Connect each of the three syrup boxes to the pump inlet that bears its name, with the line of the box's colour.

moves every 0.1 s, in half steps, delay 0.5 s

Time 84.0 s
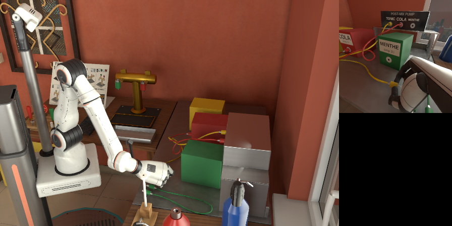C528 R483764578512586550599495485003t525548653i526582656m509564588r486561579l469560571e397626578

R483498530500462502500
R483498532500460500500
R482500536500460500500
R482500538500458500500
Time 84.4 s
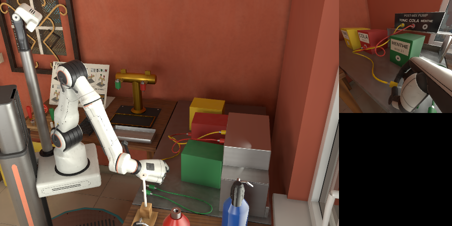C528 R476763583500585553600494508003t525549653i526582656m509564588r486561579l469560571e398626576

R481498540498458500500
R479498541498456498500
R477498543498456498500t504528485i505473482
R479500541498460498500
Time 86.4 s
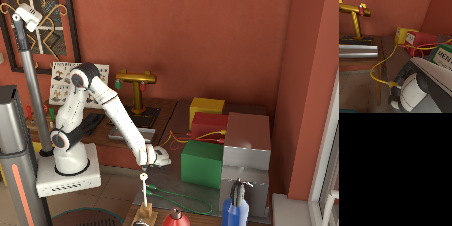C528 R470765600472589535571495570004t526548654i526582657m509564588r486562579l468560571e409630578

R526506476498528498500i505472481
R522504479498524498500t504530484
R512502488
R503500496498504500500
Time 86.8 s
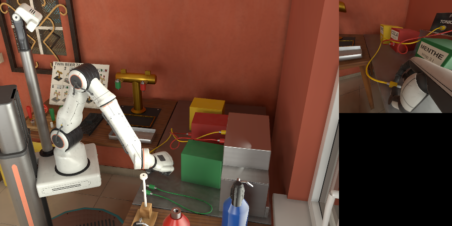C528 R478767595481589541586495551003t526548654i527582657m509564588r486561579l468560571e409630576

Rt504528485i506473482
hold
Rt503523489i505478487
Rt501508497i502492496
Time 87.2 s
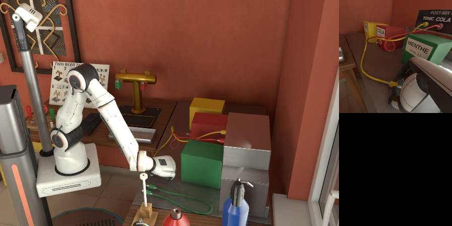C528 R483768590488589544593495535003t526549653i526582656m509564588r486561579l468560571e409630575

R500498500t500499500i501500500
R500496500t500499500i500501500
R500496502t500498500i500501500
R498496502t500498499i500501499
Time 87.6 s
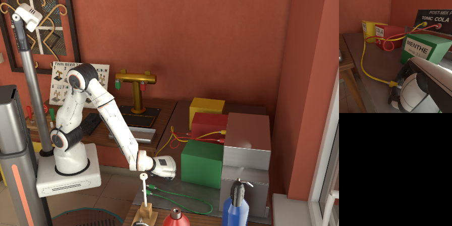C528 R483768590489590543594495533003t526549653i526582656m509564588r486561579l468560571e408630575

Rt499495500i499506499m500499503r500499502l500499502
Rt498491501i498511499m500499508l501496504
Rt499494501i499508500m500499508r500497508l501498505
Rt499498501m499500509r500498505l501498509
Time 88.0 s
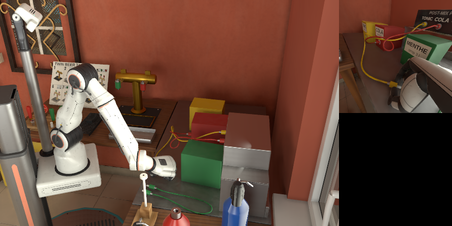C528 R484768590489590543594495534006t526547654i526584657m509564588r486561579l468560571e408630575

Rm499500508r500498509l501499507
Rm500499507r500499507l501500504
Rm500499505r500499506l501500503
Rr500500503
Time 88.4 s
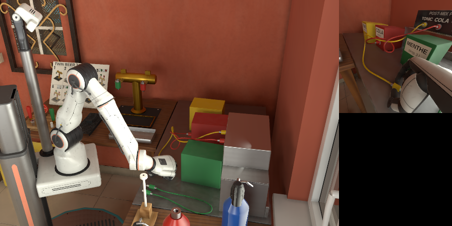C528 R483767590489590543594495534016t525540654i524592656m509563594r486560581l469557574e408630576

hold
Rr500500501l500500501
R500486500
R500464500
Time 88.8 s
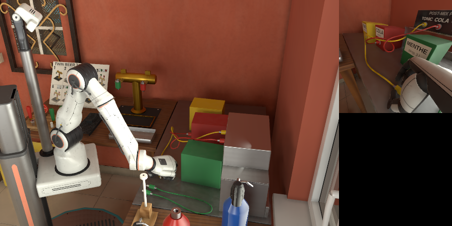C528 R483767590489590543594495534017t524539655i525594656m509562604r486557591l469556582e408630576

R498454500499506504500
R494456499498516512500
R494466499497522518500
R494474497499524520500
R495480495499526520500
